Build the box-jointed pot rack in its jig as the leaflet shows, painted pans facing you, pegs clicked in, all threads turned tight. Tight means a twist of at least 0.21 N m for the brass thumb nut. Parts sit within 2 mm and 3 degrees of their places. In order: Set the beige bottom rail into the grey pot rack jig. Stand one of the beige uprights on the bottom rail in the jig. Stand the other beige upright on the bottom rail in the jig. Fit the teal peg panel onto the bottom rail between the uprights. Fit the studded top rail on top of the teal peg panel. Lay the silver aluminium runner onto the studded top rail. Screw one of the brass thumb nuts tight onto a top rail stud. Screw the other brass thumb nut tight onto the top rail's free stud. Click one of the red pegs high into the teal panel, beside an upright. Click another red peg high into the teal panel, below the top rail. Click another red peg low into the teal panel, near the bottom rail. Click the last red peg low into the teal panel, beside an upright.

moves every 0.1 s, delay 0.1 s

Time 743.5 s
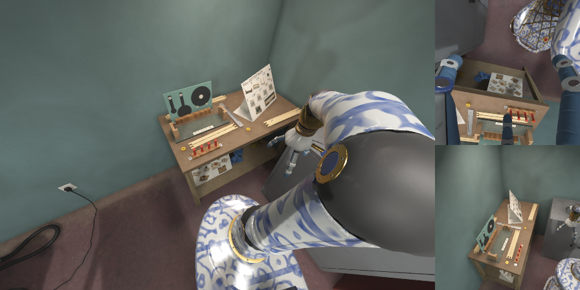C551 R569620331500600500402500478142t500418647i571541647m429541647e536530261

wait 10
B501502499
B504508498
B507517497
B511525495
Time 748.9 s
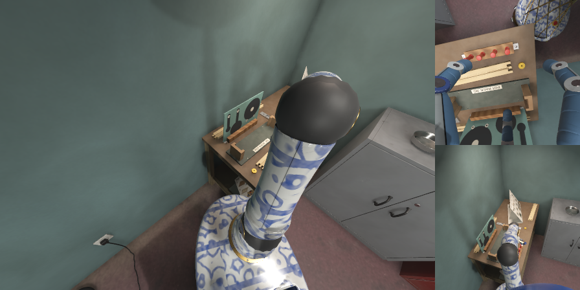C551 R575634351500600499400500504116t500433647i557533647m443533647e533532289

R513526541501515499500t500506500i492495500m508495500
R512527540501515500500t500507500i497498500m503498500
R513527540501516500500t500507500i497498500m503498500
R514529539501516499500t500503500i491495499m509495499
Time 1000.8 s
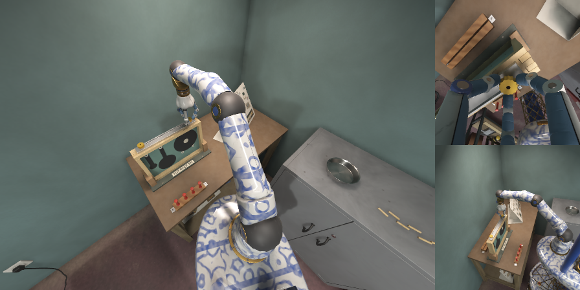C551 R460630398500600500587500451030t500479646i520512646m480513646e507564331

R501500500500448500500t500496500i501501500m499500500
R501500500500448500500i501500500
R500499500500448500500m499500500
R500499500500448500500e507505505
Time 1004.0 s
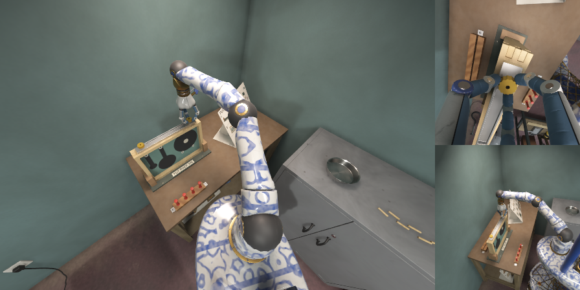C551 R460631398499600500541500409027t500478647i518510647m482511647e521578343

R500500499500552500500t500513495i487494493m511493494
R500500499500552500500t500515493i483492491m515490491e498497498
R500499500500552500500
R499499500500552500500m514489492
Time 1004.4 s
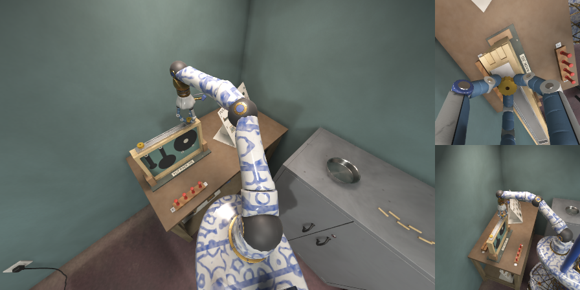C551 R460631398499600500463499407024t500481646i518509646m483511646e520576342

R500499500500552500500t500513494
R500499499500552500500i483493492e498495498
R500499500500552500500
R500499500500552500500
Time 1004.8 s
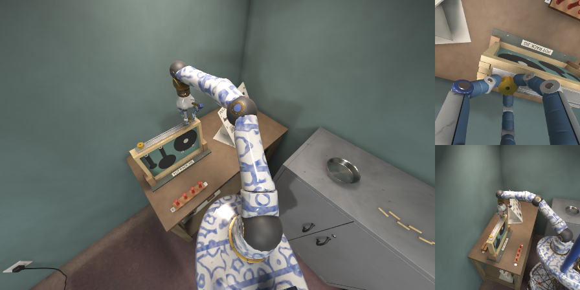C551 R460631398500600500408500461024t500481646i517509646m483511646e519573340

R500499499500552500500
R500499500500552500500
R500499500500552500500e497497498
R500499500500552500500i484493492m513488492
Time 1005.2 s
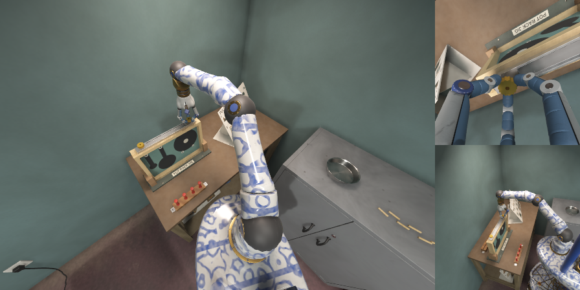C551 R460631398500600500405500530024t500481646i517510646m483511646e517571339

R501499500500552500500
R500499499500552500500
R500499499500552500500
R500499500501552500500e497496496
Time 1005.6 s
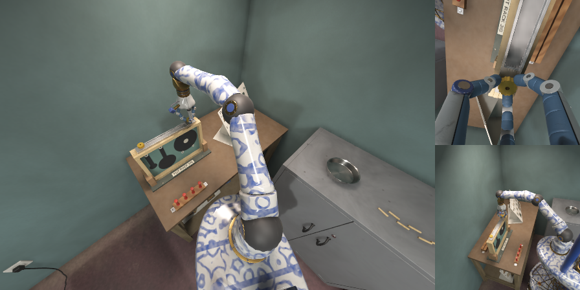C551 R460631398500600500464500593024t500481646i517510646m482510646e515569337

R500499500501552500500
R500499500500552500500
R500499500500552500500
R501499500500552500500
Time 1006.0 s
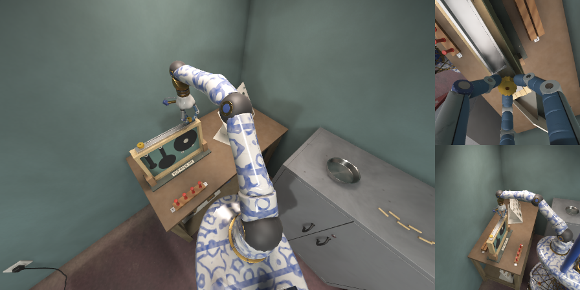C551 R460631398500600500542500591024t500481646i517510646m482510646e513567335

R501499499500552500500e497496497
R500499499501552500500
R500499500501552500500
R500499500500552500500
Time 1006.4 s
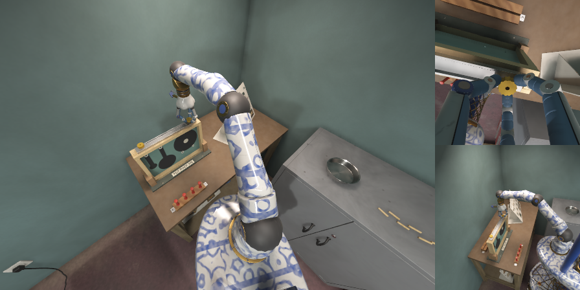C551 R460631398500600500594500534024t500481646i517510646m482510646e511565333

R500499500500552500500
R500499499500552500500e496498497
R500499499500549500500
R500499500500530500500
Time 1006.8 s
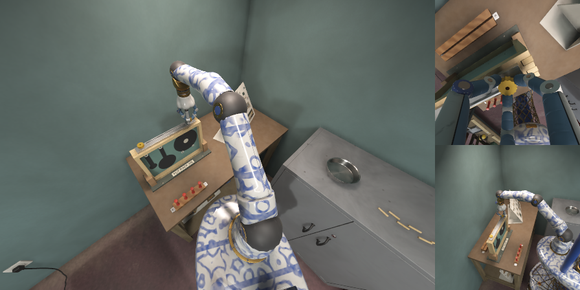C551 R460631398500600500590500456024t500481646i517510646m482510646e508563332

R500499499500510500500
R500499499
hold
hold
hold
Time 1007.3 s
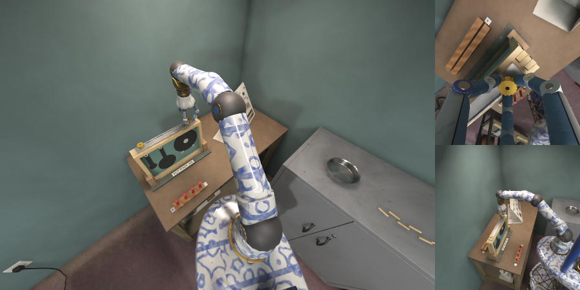C551 R460631398500600500581500441024t500481646i517510646m482510646e508563331

R500498499500502500500t500507498i491497497m507495497
R500498500500503500500t500501500i499500500m501500500
Rt500499500i501500500m499500500
R500499499500497500500t500498499i501501499m499500499
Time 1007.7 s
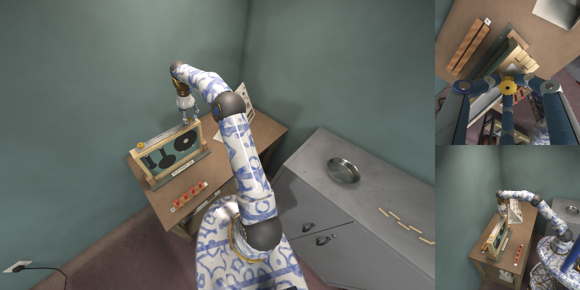C551 R460630398500600500579500439026t500480647i518510647m481511646e508563331

R500499499500478500500t500498499i501501499m498500499
R500499500500458500500t500498500i501501500m498501500
R500500500500450500500t500497500i502501500
R500500500500448500500t500497500i502501500e508503505
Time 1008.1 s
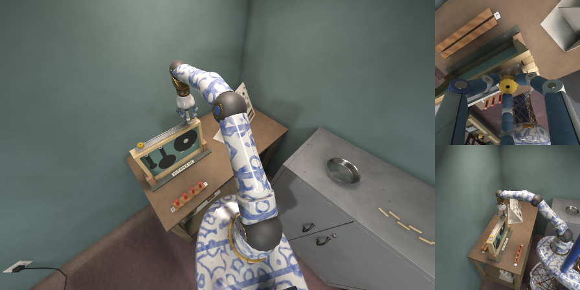C551 R460630398500600500598500478030t500477646i520512646m480511646e508563332

R500500500500447500500i502501500m498501500
R501500500500448500500
R500500500500448500500t500499500i501501500
R500499500500448500500
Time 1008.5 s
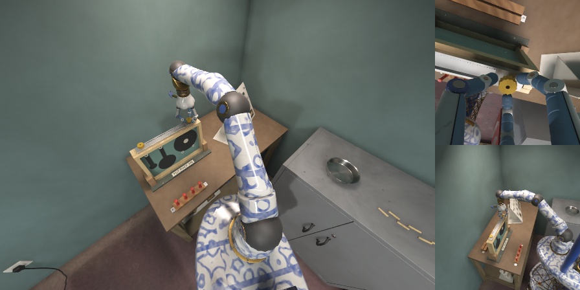C551 R460630398500600500584500555035t500474646i522513646m478512646e511565333

R500499500500448500500e507506505
R501500500500448500500m500501500
R501500500499448500500
R500500500499448500500
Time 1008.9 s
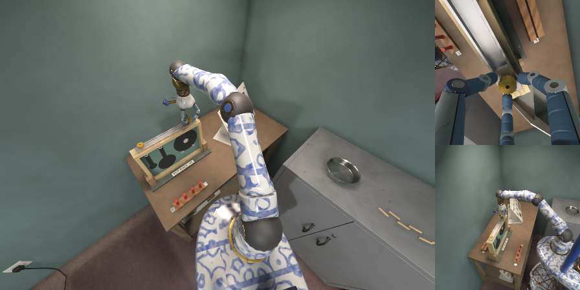C551 R460630398500600500519500598036t500474646i522513646m478513646e514566335

R500500500500448500500
R500500499500448500500e506505505
R500500499500448500500
R500500501500448500500
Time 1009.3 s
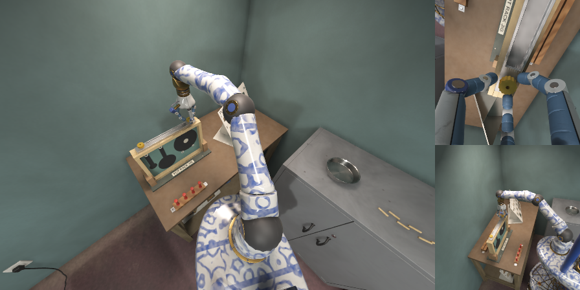C551 R460630398500600500442500582036t500474646i522513646m478513646e516569337

R500499500500447500500
R500500500500447500500
R500500500500448500500e504507505
R500499500500448500500
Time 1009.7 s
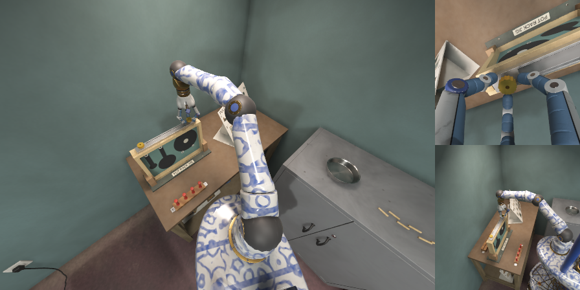C551 R460630398499600500401499515036t500474646i522513646m478513646e517571339

R500500500500448500500
R500500499500448499500
R500499500500448499500e503507504
R500500500500448500500
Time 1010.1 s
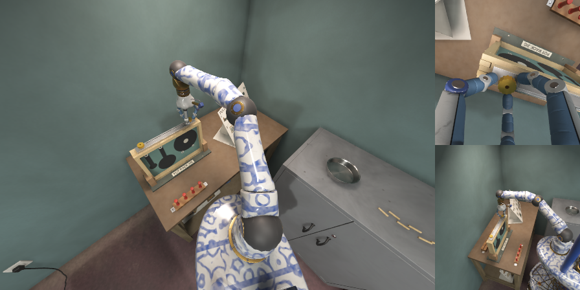C551 R460630398500600500421500439036t500474646i522513646m478513646e519573340

R500500500500448500500
R500500499500448500500
R500500500500448500500e502507503
R500500500500448500500t500502500i498499500m501499500
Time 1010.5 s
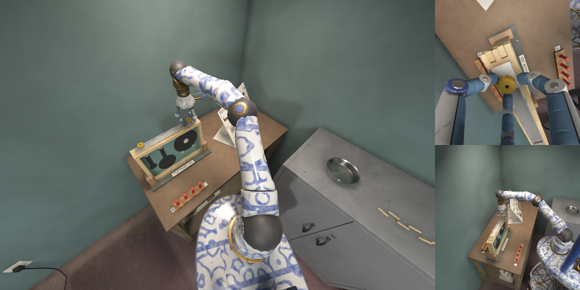C551 R460630398500600500489500401036t500474646i522513646m478513646e520576342

R500499500500448500500t500504500i496498500m503498500
R500499500500451500500t500504500
R500500500500470500500t500504500i496497500m503498500
R501500500500493500500t500504500i496497500m503498500
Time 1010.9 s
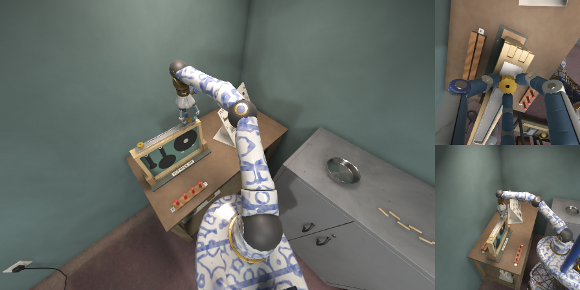C551 R460630398500600500558500419029t500478646i519512646m480512646e520578343

R500500500500520500500t500504500i496497500e501501501
R500501500500542500500t500499500i501500500m503498501
R500501500500551500500t500503499i495498498m503498499
R500500499500553500500t500508496i488494494m509494495
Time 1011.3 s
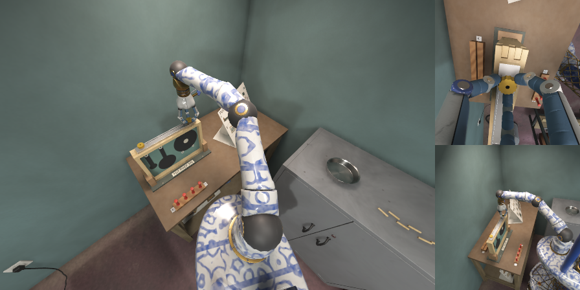C551 R460631398500600500523500403027t500478647i519510647m482511647e520578343

R500500499500552500500t500514494i482491491m514491492e498496497
R500499500500552500500m514491492
R500499500500552500500
R500499500500552500500e498495498
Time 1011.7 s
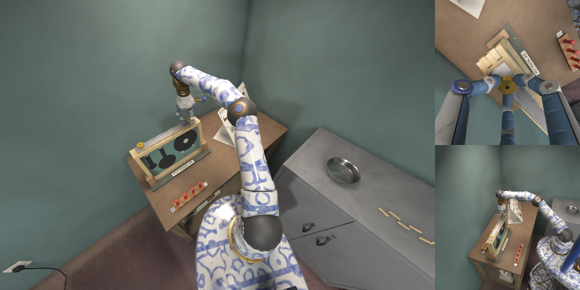C551 R460630398500600500454500411023t500480646i517509646m483510646e519575341

R500499500500552500500
R500499500500552500500
R500499499500552500500
R500499499500552500500e498496497
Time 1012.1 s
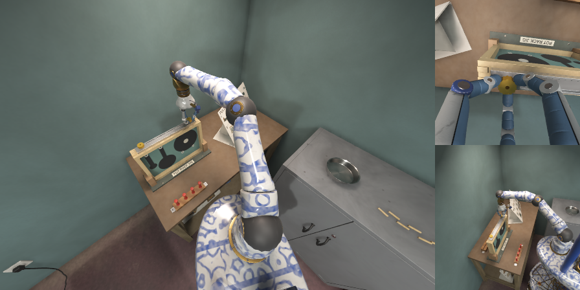C551 R460631398500600500402500480023t500480646i517509646m483510646e518573340

R500499500500552500500
R500499500500552500500
R500499500501552500500m513490492
R501499500501552500500e498495496
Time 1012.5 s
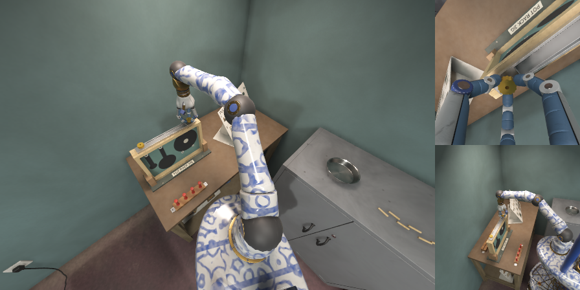C551 R460631398500600500418500557023t500480646i517509646m483510646e517570338

R501499500500552500500
R500499500500552500500
R499499499500552500500
R500499499500552500500
